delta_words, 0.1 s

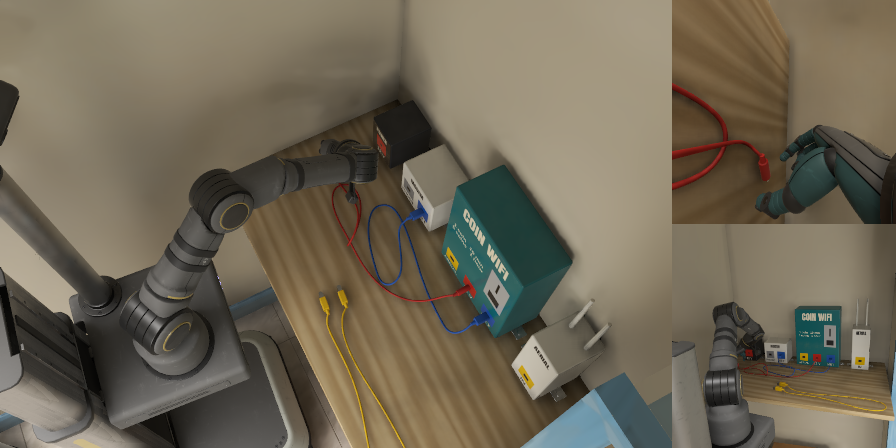R -36 1383 839, 30 84 45, -86 4 51, 32, tips 13 7 105, 13 66 105, 6 37 62. Base. Camera 2254, -3 90 43, 100 4 0

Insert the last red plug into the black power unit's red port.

R left 4 up 2 near 4 tipaway 2 tipright 4 close 14t500510500i500492500m500500500
